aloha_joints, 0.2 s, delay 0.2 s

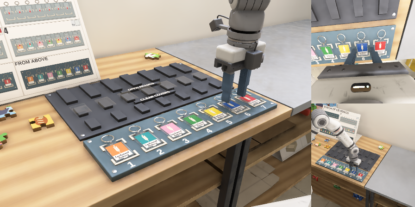R joints 16 37 114 -2 29 -35, 525 -133 30, 1 -2 -100, 36 -93 2, 44. Torso joints 483. Camera 0 197 317, 85 -23 -47, -24 -97 2
[0.271, 0.639, 1.995, -0.037, 0.498, -0.610, 0.40, 0.483]

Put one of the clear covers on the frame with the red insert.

[0.232, 0.742, 1.734, -0.011, 0.661, -0.595, 0.40, 0.483]
